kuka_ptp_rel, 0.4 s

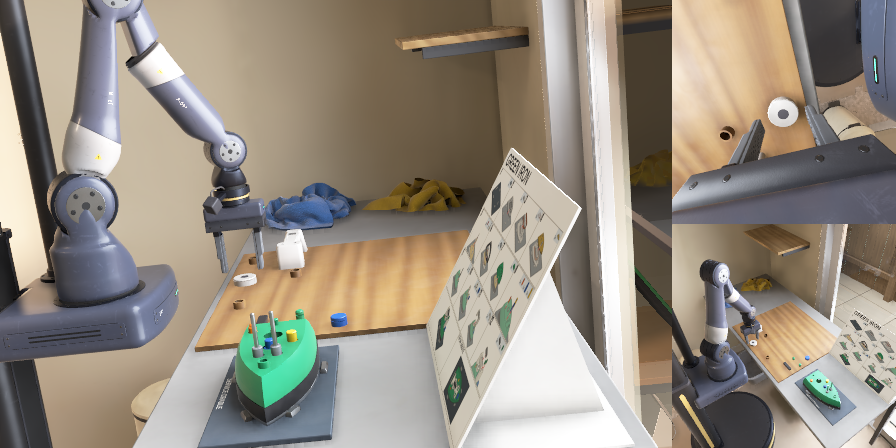R joints -24 23 124 0 33 113, 307 109 847, 0 0 -100, -100 0 0, 58. Torso joints 467. Base. Camera 591 -1496 1269, -6 97 -22, 99 3 -12

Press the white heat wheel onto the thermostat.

PTP_REL {A1 0.09, A2 1.28, A3 0.13, A4 0.02, A5 -1.40, A6 -0.12}
